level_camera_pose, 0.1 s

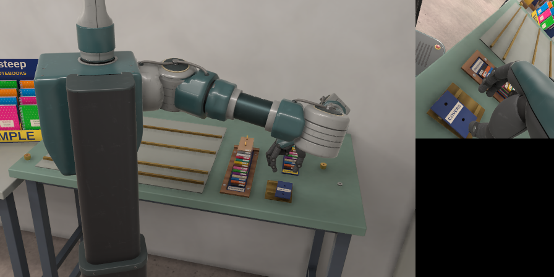R 261 685 1098, -3 100 1, -100 -3 6, 46, tips 15 16 125, 24 76 126, 6 78 125, -10 40 66, -22 39 59. Base. Camera 768, 2 48 88, 100 -4 0
R565671525497600501400497506046t500500500i500500500m500500500r500500500l500500500 B500500500

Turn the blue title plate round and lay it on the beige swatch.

R566675524498600501401498515054t500497500i500505500m500503500l501500500
